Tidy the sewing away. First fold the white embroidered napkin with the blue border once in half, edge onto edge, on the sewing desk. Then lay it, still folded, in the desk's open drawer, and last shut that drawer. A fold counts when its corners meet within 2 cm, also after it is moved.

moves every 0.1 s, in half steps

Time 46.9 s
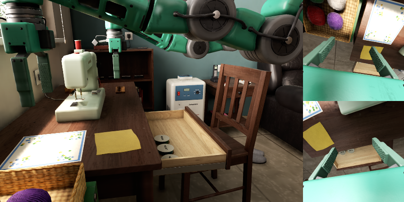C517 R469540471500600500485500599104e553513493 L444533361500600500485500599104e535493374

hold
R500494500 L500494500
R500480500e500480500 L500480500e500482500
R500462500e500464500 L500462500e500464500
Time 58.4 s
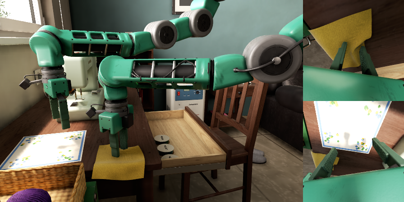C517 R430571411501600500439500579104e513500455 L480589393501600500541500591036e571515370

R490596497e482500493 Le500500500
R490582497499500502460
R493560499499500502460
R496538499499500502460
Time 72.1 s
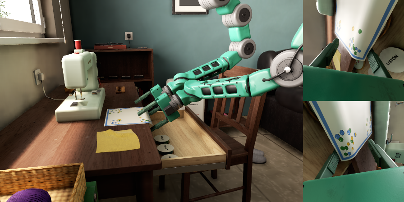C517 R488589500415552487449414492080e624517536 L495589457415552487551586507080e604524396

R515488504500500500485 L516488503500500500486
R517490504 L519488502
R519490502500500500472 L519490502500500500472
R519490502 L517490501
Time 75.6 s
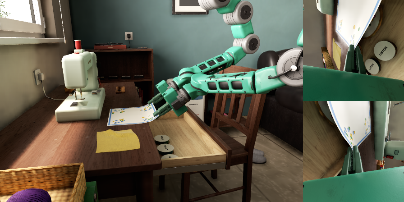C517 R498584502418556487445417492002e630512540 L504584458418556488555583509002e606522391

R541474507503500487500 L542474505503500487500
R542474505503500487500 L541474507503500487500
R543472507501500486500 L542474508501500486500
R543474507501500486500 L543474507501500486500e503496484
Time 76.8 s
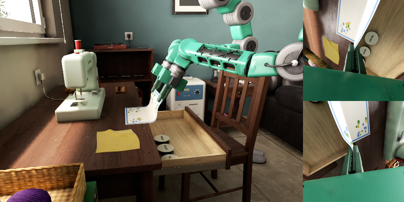C517 R502570503451587493414450487002e626515536 L509570459452587493586549513002e606519395

R452510492505500468500 L452508492504500470500
R452514492504500470500 L451514491505500471500
R457514493504500473500 L454514494506500474500
R461512494503500474500 L461514494503500477500
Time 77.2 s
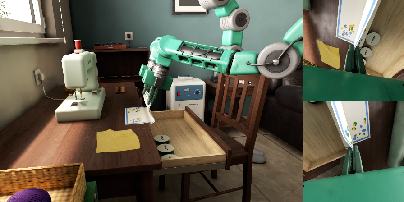C517 R493573501468595495406468486002e606525528 L499573458469595496594531515002e597520405

R473508496502500481500 L473508496503500484500
L488504498502500491500
hold
hold
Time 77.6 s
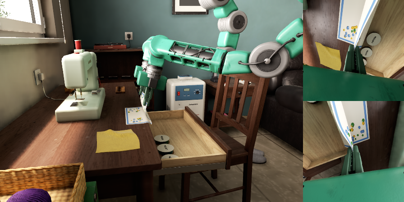C517 R490573501474597496405474486002e598527526 L497573457474597497595526515002e592519408

L500500500
hold
hold
hold
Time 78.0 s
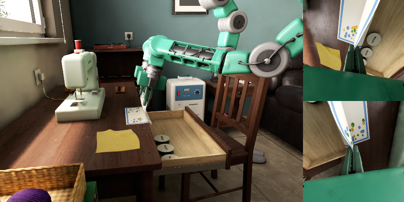C517 R491574501474597496405474486002e598527526 L497573457474597497595526515002e592519408

L498500499
hold
hold
hold
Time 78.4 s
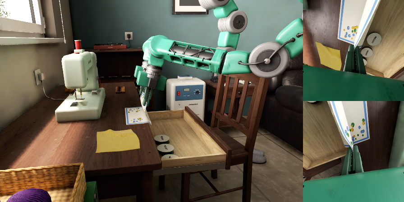C517 R491574501474596496405474486002e598527526 L497573457474597497595526515002e592519408

hold
R487512497502500494500 L488512498501500493500
R473524496503500487500 L475524496500500487500
R461532494504500483500 L464532494501500483500
R458532495504500483500 L461532494504500483500
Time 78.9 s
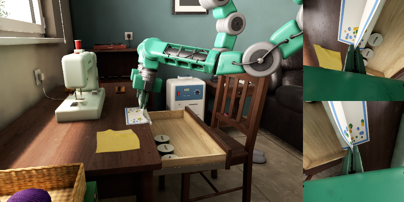C517 R486577500481598497403480485002e590528524 L493577457481598497597520515002e587519411

R467534494501500483500 L468534495504500483500
R473532496501500483500 L474534494503500484500
R478530498503500484500 L480532497503500484500
R483530499503500487500 L486532499503500484500
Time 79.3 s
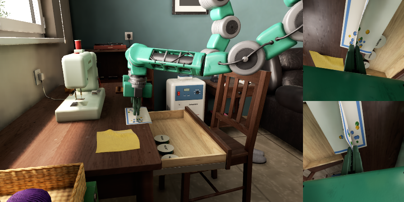C517 R481584499492600499401492485002e578529521 L487584456492600499599508515002e577518415

R487530497503500487500 L487530500503500487500
R491528498502500488500 L491528498502500488500
R494518498502500491500 L494518498
hold
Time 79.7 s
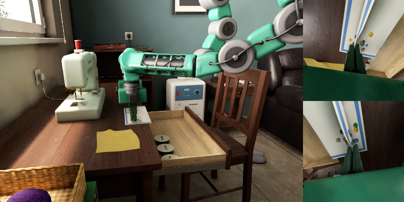C517 R478589499500600500401500485002e571529519 L485589455500600500599500515002e571517417

hold
hold
L500500500
hold
hold
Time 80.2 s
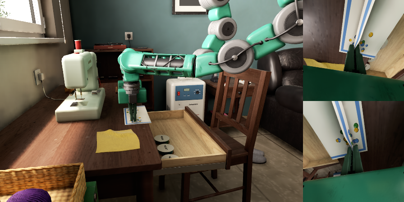C517 R478589499500600501401500485002e571529519 L485589455500600500599500515002e571517417

hold
R506502502 L507500501
R510502503 L513500503501502498500
R513502503 L517500504
R514502501 L517498504
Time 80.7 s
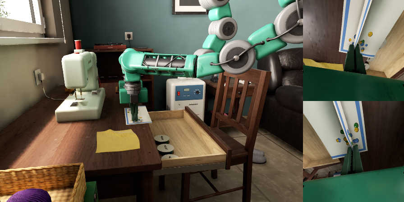C517 R479589499500600500401500485002e572529519 L486589456500600500599500515002e572518416

R513502500497502500500 L512498502
R514502501
hold
hold
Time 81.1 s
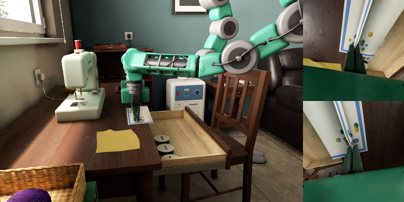C517 R482589499500600499401499486002e574529520 L488589456500600500599500514002e573518416

hold
hold
hold
hold
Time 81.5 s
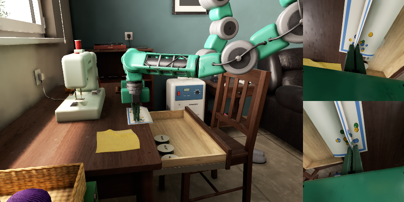C517 R482589499500600499401500486002e574529520 L488589456500600500599500514002e573518416

L503500500
hold
hold
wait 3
R500500500500500500514 L500500500500500500514
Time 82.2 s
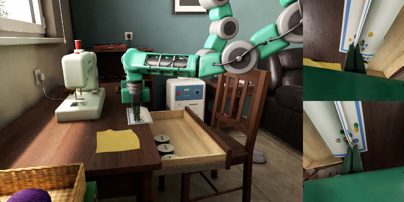C517 R482589499500600499401500486002e574529520 L489589456500600500599500514002e574518416

R500498500 L500498500
R500496500
R496496499 L497496500
R486490499 L487490497
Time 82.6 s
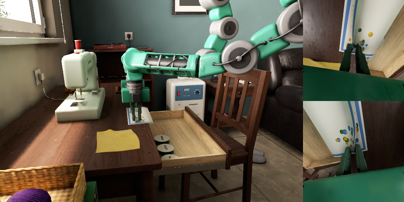C517 R482588499500600499401500486016e574529520 L488588456500600500599500514016e574518416

R475484496 L475482496
R471472495500500503500 L471474495499500504500
R475466496499500507500 L474466497498500509500
R486456499499500514500 L487454497499500514500
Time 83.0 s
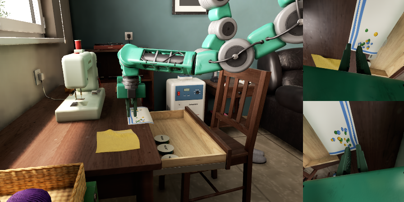C517 R477584499498600499401498486016e571528519 L484584455498600500599502514016e571516416

R497448500497500520506 L497448500497500520506
R512450502496500527500 L514452501496500527500
R529460503495500532514 L529460505495500532514
R545468505495500535500 L546468506494500533500
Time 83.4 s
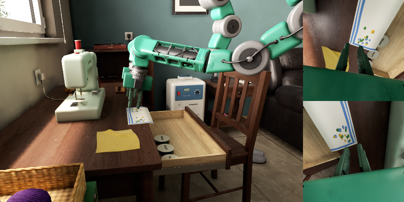C517 R478574499481598497403481486022e581529522 L485574455481598498597519514023e581518413

R552474509494500536517 L552474509494500536516
R552480509494498536500 L552482509494500536500
R552490509494500536515 L552492509494500539517
R551508507496500537500 L551510507494500539500
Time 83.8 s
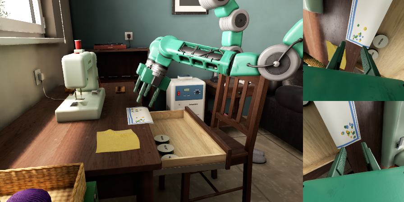C517 R489570501455589493412455487047e606526528 L497570457454589493588546513048e598521404

R549526509494500539519 L551526507494500539519
R549536509496500537500e613452545 L548536508494498536500e533504462
R547532509496500537512 L545534508495498535511
R536526506496498530500 L538528507496500530500
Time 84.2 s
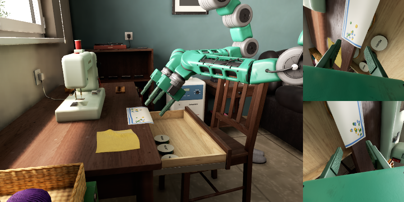C517 R499576502435575490426434489068e627517536 L506576459434575490574566511068e607522394

R530518504497498523500 L529520505497500523500
R514510501499500514500 L516514503498500512500
Re510500510
hold
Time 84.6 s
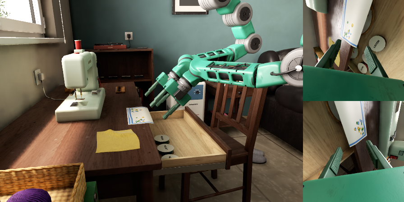C517 R502578503429569489431428489068e633512541 L509579459429569489569572511068e608522389

L498500499500500500500
hold
R497506500500500503493e497490497 L496506499499500504494e499488502
R491518498498500509500e494496495 L490518497498500509500e497492503
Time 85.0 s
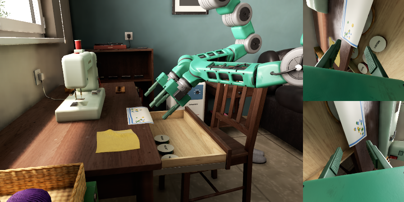C517 R502579503429569489432428489068e633512541 L508579459428569489568573511068e608522390

R484530497496500515485e493508497 L484530495496500515486e497494503
R480540497496500517500e497512497 L481540495496500517500e496516505
R477532497496500517482 L478532495497500516484
R477526497498500512500 L476524498500500510500
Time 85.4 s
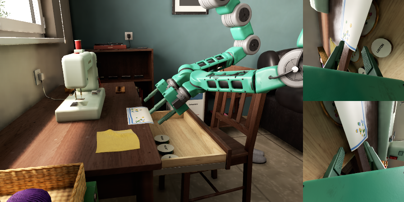C517 R498585502422561488439421491054e631513540 L505585458422561488560579509051e607523391

R475520496499500507493 L474518497501500506497
R474514494 L474514494
R478510495500500500493 L478510495500500500493
R483500496 L484502497
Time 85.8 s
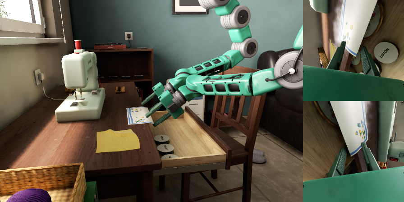C517 R493588501420559488442419491040e628517538 L500588457420559488558581509040e606525393

R488496498 L488496498
hold
hold
hold
R504496501500500500490 L504498501499500502490
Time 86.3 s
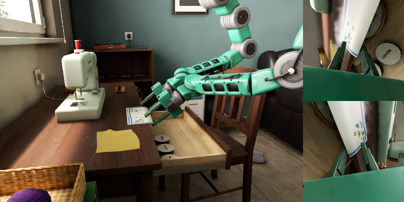C517 R492588501420559488442419491040e627518537 L499588457420559488558581509040e606525394

R506494502500500500478 L506494502499502502478
R506494502 L506494502
R502496501
hold
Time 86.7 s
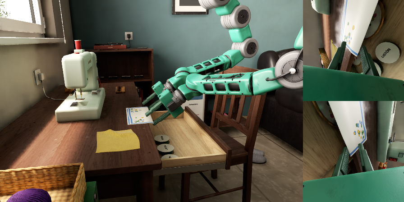C517 R493587501420559488442419491023e628517537 L500587457420558488558581508039e606524393

hold
hold
hold
hold
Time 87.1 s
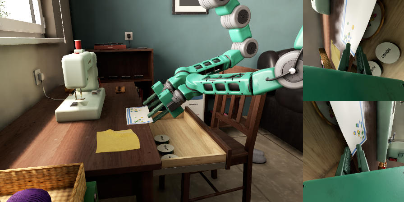C517 R493587501420559488442419491018e628517537 L499587458420558488558581508018e606524393

R500500500500500500491 L500500500502500501491
hold
R498502499 L500502500
L499502502
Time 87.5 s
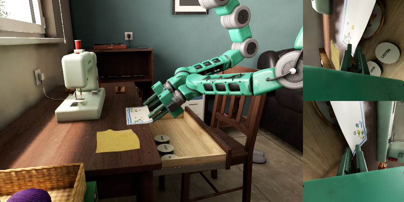C517 R493587501420559488442419491014e628517537 L499587458419558488557581509013e606524393

hold
hold
R500500500500500500492 L500500500498500499492
hold
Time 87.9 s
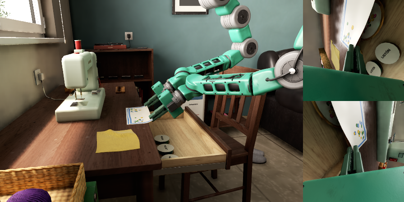C517 R493587501420559488442419491002e627517537 L499587458420558488558581508002e606525393

R500500500
hold
hold
hold
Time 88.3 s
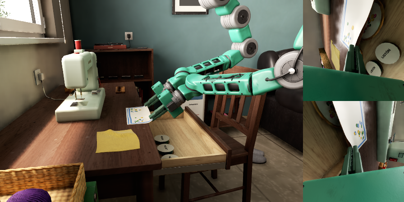C517 R493587501420559488442419491002e627517537 L499587458420558488558581508002e606525393

R500498500501500498500 L501498498501500498500
R506488502502500491500 L506488499502500491500
R512476502503500484500 L512476502503500484500
R520466503504500475500 L520464503503498477500
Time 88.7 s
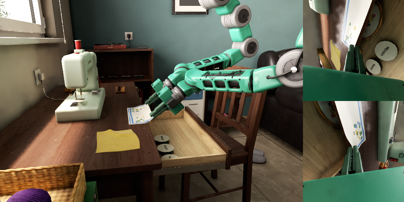C517 R494584501424564489436423490002e628516537 L501584458424564489563577509002e607524393

R526460506505500471500 L526460503504498470500
R536458506505500465500 L536458506505500465500
R543462507504500463500 L543462507507500462500
R552468509507500459500 L552468509506500461500
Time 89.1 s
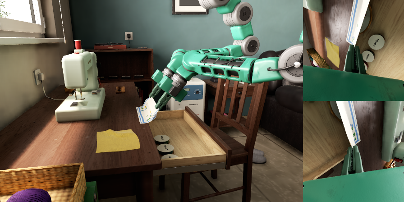C517 R500577502438578490423438488002e629514536 L507577459438578491577563511002e607520393

R555474511507500459500 L555474511506500461500
R556496517506500464500 L556496517503500464500
R555518521505500468500 L554520523505500468500
R556536527505500471500 L554536525504500470500
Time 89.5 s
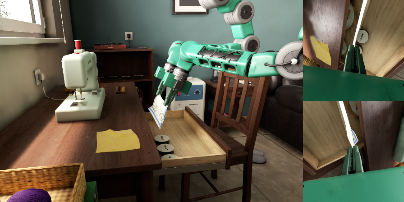C517 R512576506461592494409460486002e628514535 L519577462460592494591540513002e606519394

R553540527504500473500 L551540526504500473500
R547538525504500475500 L545536524503500477500
R538532520503500480500 L539532519503500480500
R524520512 L524520512
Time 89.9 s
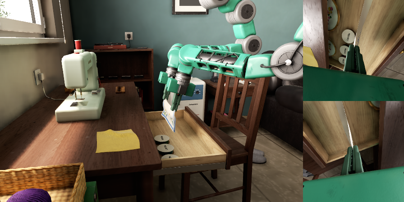C517 R521583510475597496404475485002e629513531 L527583467475597496596526514002e604519396

Re501526496
R502500501501500498500 L502502501
hold
Re503526500
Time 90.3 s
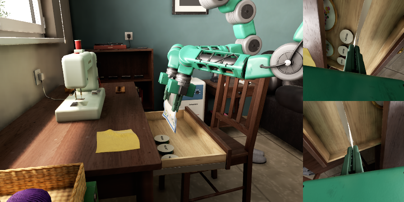C517 R521583511476597497404476485002e629513531 L528584467475597496596525514002e604520397

hold
hold
hold
hold
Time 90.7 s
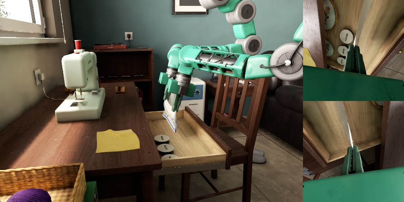C517 R521583511476597497404476485002e629513531 L528584467475597496596525514002e604520397

hold
R487508510 L487506510500498497500
R471516520500502500500e481528469 L471514520e486502517
R459522529e483522476 L456518529e469508539
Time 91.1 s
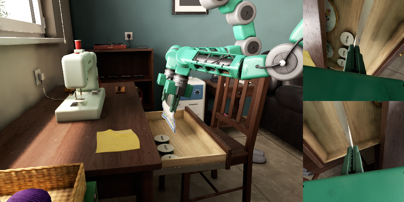C517 R518585513476597497404476486002e627515528 L525586469476597496596524515002e602520399

R461522530 L459520529
R482526526498500499500 L480524525501500498500
R502532520500500497500 L506532518
R530534511500500497500 L528534513500500497500
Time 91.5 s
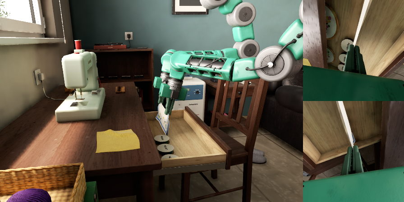C517 R515591518477597497404477486002e623518522 L522590474477597496596523515002e597522404

R541532507501500496500 L542534508501500496500
R548532508501500493500 L547532509501500493500
R548532508502500491500 L549532506502500491500
R551534507502500491500 L549532506502500488500
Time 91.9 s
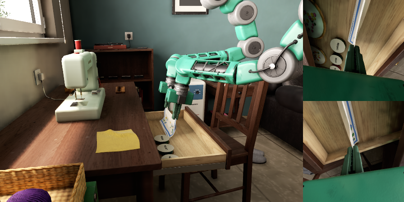C517 R524597519481598497403481486002e628516521 L531597475481598497597519515002e599523403

R548534508502500491500 L549534506502500488500
R546536506502500488500 L545534508502500488500
R541536507503500487500 L542538508503500487500
R536538506503500487500 L536538506503500487500
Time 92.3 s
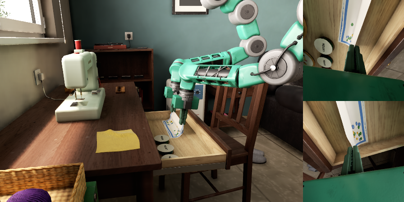C517 R533604520489599499402489485002e630514521 L539604477489599498598511515002e599524402

R535538505502500488500 L533538506503500487500
R530536504500500490500 L529536505502500491500
R525534504501500493500 L525534504502500494500
R520534503501500493500 L520532503502500494500
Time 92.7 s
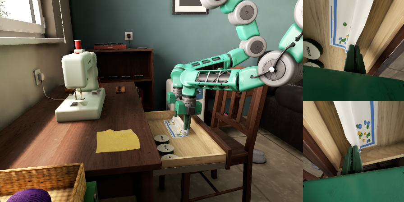C517 R538611521495600499401495485002e630515520 L545611478495600499599505515002e599525402

R519532502 L517530501
R512520502 L512520502501500496500
Re504516501
Re503516503
